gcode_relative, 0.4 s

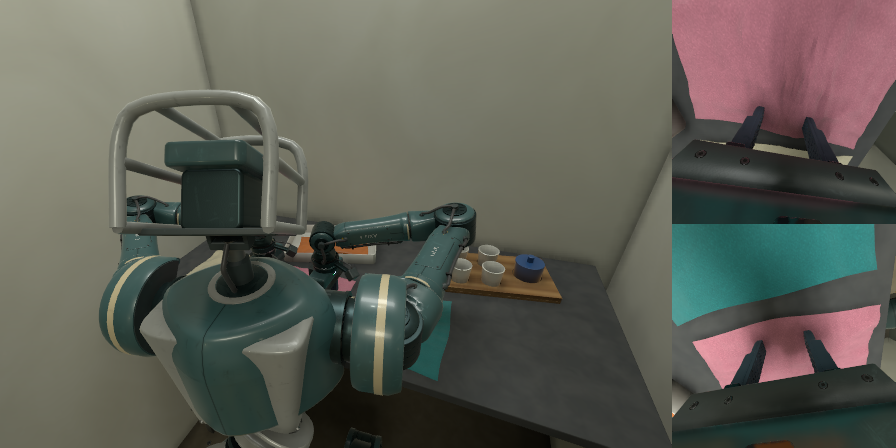R 316 -49 23, -1 0 -100, -97 24 1, 54. L 364 139 19, 0 0 -100, -97 26 0, 54. Base. Camera -318 -241 635, 85 21 -49, 21 -98 -6

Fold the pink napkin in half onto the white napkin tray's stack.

T1 G91 G1 X0.0 Y-0.1 Z-9.5
T2 G91 G1 X-0.1 Y-0.1 Z-7.6
